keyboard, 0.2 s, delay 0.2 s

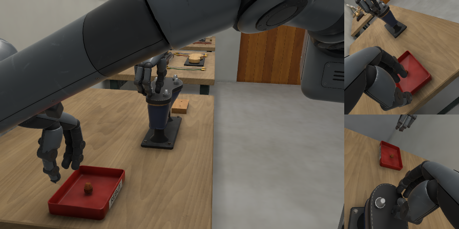R -51 238 864, 1 100 0, -62 0 -78, 26, tips 17 25 123, 25 68 124, 6 68 124, -13 40 66. L -187 280 484, 0 100 0, -27 0 -96, 30, tips 17 -24 123, 26 -70 125, 6 -70 125, -13 -40 67. Base. Camera 416, 1 34 94, 100 -2 0

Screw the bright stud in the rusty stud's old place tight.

R> a1 w1 q21 x1 L> a1 B 0 0 -0.1
